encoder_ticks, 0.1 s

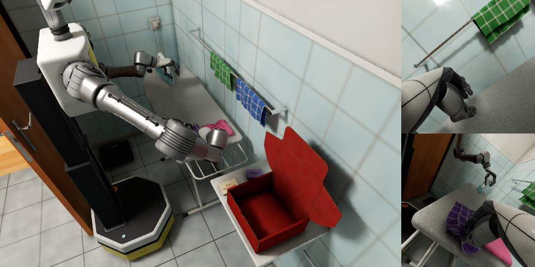R joints 53 69 -102 91 -17 36 57, 484 -258 62, -1 21 -98, -2 98 21, 0, tips 18 47 133, 25 61 136, 6 59 135, -11 55 132. L joints -3 39 -29 129 -10 -61 51, 532 278 159, 37 1 -93, -93 0 -37, 27, tips 15 -29 134, 25 -72 135, 7 -72 135, -11 -73 131. Torso joints 896. Base. Camera 183 -1079 999, 24 67 -70, 92 -39 -6
2651,2829,888,3086,1859,2453,2691,0,18,47,133,25,61,136,6,59,135,-11,55,132,2018,2493,1721,3520,1935,1349,2623,27,15,-29,134,25,-72,135,7,-72,135,-11,-73,131,896,0,0,2048

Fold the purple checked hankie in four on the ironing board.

2655,2830,883,3084,1854,2455,2694,0,18,50,131,24,55,134,6,59,134,-11,59,132,2018,2493,1721,3520,1935,1349,2623,27,15,-29,134,25,-72,135,7,-72,135,-12,-73,131,896,0,0,2048
